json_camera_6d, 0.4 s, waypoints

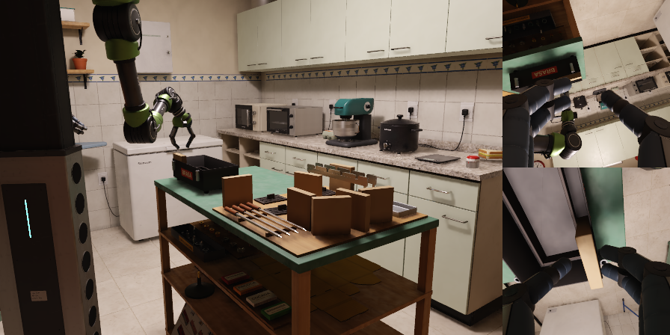R -324 -106 1818, -5 95 30, -91 8 -40, 32, tips 0 -25 145, 12 24 147, -12 24 146. L -728 -173 1656, 60 47 65, -44 -49 75, 33, tips 0 26 146, 12 -25 147, -12 -25 147. Base. Camera 440, -2 -98 -20
{"right": {"position": [-0.324, -0.106, 1.818], "rotation": [0.408, 0.292, -0.865, -0.912, 0.081, -0.403], "gripper": 0.032, "thumb": [0.000, -0.025, 0.145], "index": [0.012, 0.024, 0.147], "middle": [-0.012, 0.024, 0.146]}, "left": {"position": [-0.728, -0.173, 1.656], "rotation": [-0.672, 0.735, 0.091, -0.437, -0.493, 0.752], "gripper": 0.033, "thumb": [0.000, 0.026, 0.146], "index": [0.012, -0.025, 0.147], "middle": [-0.012, -0.025, 0.147]}, "base": [0.000, 0.000, 0.000]}

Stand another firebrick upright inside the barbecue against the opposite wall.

{"right": {"position": [-0.236, -0.083, 1.686], "rotation": [-0.071, 0.356, -0.932, -0.997, -0.009, 0.073], "gripper": 0.032, "thumb": [0.000, -0.025, 0.145], "index": [0.012, 0.024, 0.147], "middle": [-0.012, 0.024, 0.147]}, "left": {"position": [-0.727, -0.173, 1.655], "rotation": [-0.673, 0.734, 0.090, -0.437, -0.493, 0.752], "gripper": 0.033, "thumb": [0.000, 0.026, 0.146], "index": [0.012, -0.024, 0.146], "middle": [-0.012, -0.024, 0.146]}, "base": [0.000, 0.000, 0.000]}
